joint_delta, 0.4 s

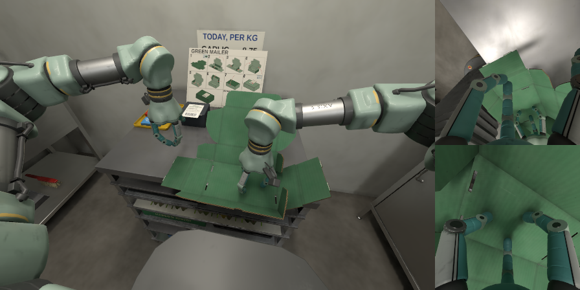R joints 107 17 -108 107 -104 87 152, 434 -26 867, 0 0 -100, 2 100 0, 60, tips 0 -38 147, 33 19 146, -33 19 146. L joints 109 47 -95 106 -114 117 22, 469 240 966, 0 0 -100, 100 3 0, 68, tips 0 110 129, 7 -4 147, -7 -4 147. Torso joints 260. Base. Head 11 41. Camera 105 17 1303, 73 15 -66, 20 -98 0

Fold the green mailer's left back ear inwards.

R489498493501490491507504t500502499i501501501m496505501 L427505564363655509475504t500507494i499500500m501500500 B500500500
